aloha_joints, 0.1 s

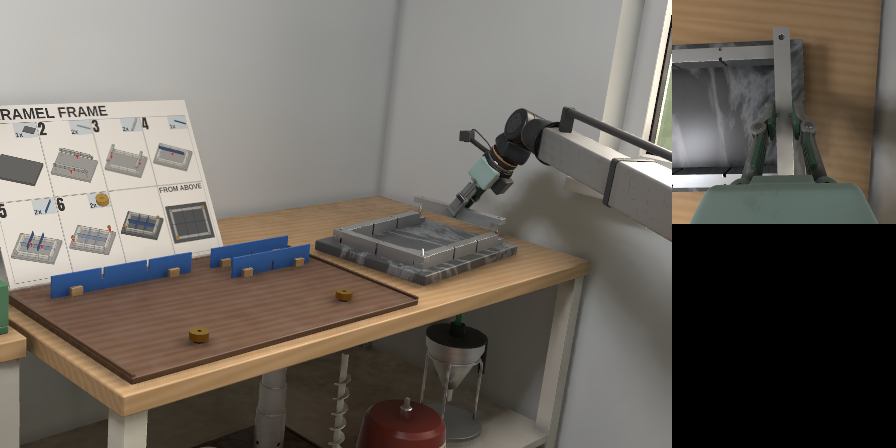R joints 28 94 204 220 21 -65 142, 961 -397 77, 57 6 -82, 10 -99 0, 20. Torso joints 578. Base. Camera -152 1133 521, 67 -70 -26, -70 -71 9
[0.485, 1.634, 0.204, 0.220, 0.364, -1.131, 2.485, 0.21, 0.578, 0.000, 0.000, 0.000]

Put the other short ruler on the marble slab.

[0.484, 1.630, 0.204, 0.219, 0.364, -1.127, 2.484, 0.00, 0.578, 0.000, 0.000, 0.000]
